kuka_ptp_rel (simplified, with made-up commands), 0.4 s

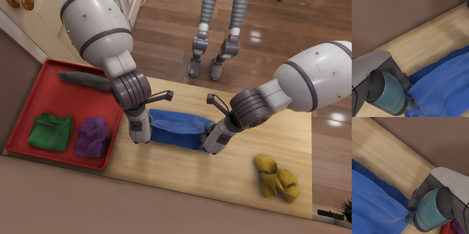R joints 128 47 -113 87 85 -61 42, 814 -285 63, -36 0 -93, 93 1 -36, 0, tips 20 53 152, 31 64 155, 6 60 154. L joints 126 20 -113 81 91 -53 61, 809 -67 59, -38 -16 -91, -92 13 36, 0, tips 20 -50 153, 30 -62 155, 4 -59 154. Torso joints 401. Base. Camera 980 -177 765, -29 -1 -96, -14 99 3

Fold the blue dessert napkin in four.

R: PTP_REL {A1 -1.55, A2 -3.35, A3 -0.51, A4 -6.60, A5 5.01, A6 -1.10, A7 -4.88}
L: PTP_REL {A1 -1.98, A2 -2.13, A3 0.69, A4 -6.25, A5 4.81, A6 -2.23, A7 -5.79}
SET_torso({t1 -1.2})
